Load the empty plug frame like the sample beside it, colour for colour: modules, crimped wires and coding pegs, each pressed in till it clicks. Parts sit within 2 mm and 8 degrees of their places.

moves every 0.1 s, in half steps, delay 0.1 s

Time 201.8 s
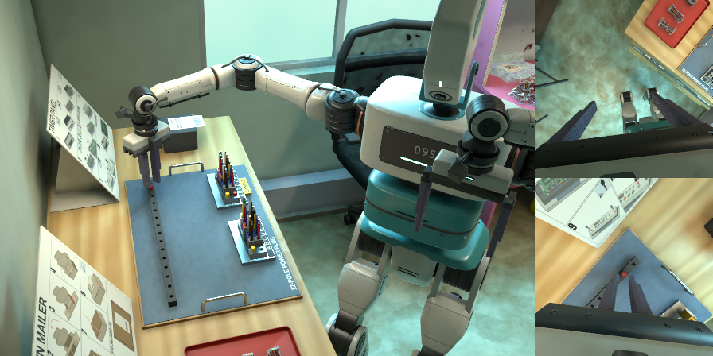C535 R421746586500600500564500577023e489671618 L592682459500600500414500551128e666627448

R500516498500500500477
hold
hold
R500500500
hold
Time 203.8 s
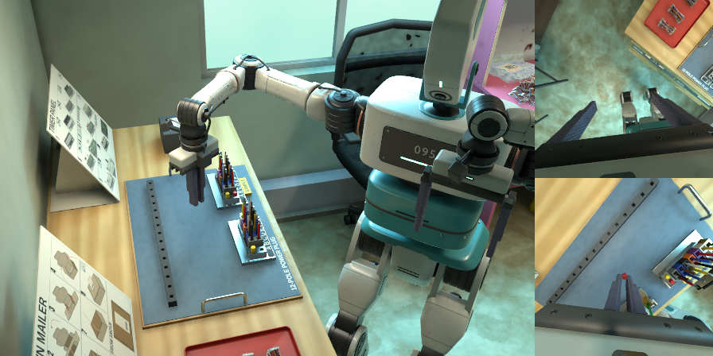C535 R463731545499600501564500577010e486671614 L592682459500600500414500551128e666627448

R595480406
R593480406498500498500
R591484408
R586494421e466508408
R577508443e478502427
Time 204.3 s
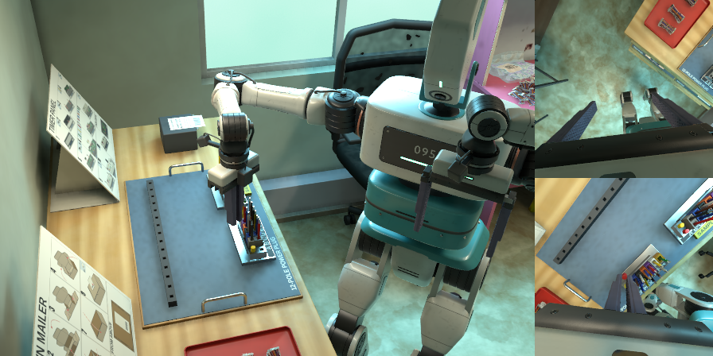C535 R486726522499600500564500577010e477674595 L592682459500600500414500551128e666627448

R560540483
R543566515
R527562523
R516542518
R509522509
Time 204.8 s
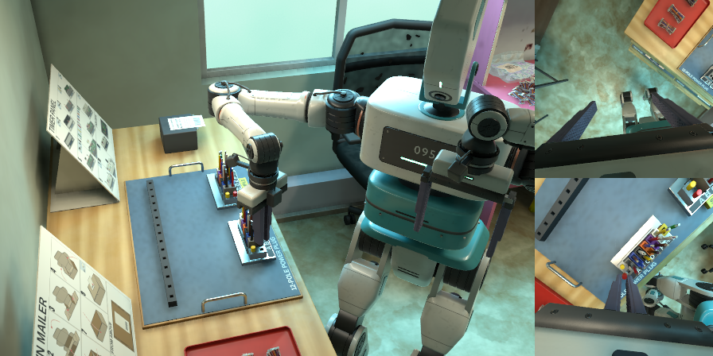C535 R501737518500600500564500577010e475677588 L592681459500600500414500551128e666627448

R504510504
R502504504
R500502502
hold
hold
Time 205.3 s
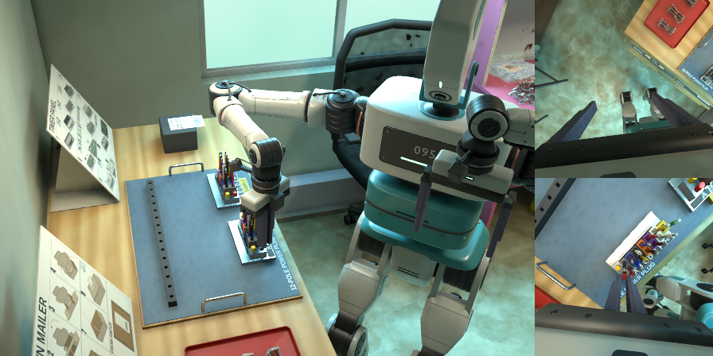C535 R502740520500600500564500577010e475677590 L592682459500600500414500551128e666627448

hold
R500504500
R502508500
R502512500
R500516500
R500518500
